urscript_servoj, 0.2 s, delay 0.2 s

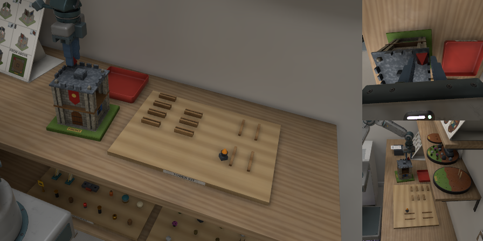R joints -54 37 -57 97 34 65 67, 557 124 184, 0 0 -100, 99 17 0, 32. Torso joints 533. Camera -165 -442 685, 75 22 -63, 35 -93 9
servoj([-0.9345, 0.6373, -0.9926, 1.6925, 0.5854, 1.1379, 1.1772])
rq_move(181)
set_torso([0.533])

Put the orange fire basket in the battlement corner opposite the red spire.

servoj([-0.9149, 0.5670, -1.0422, 1.6585, 0.5208, 1.2199, 1.1268])
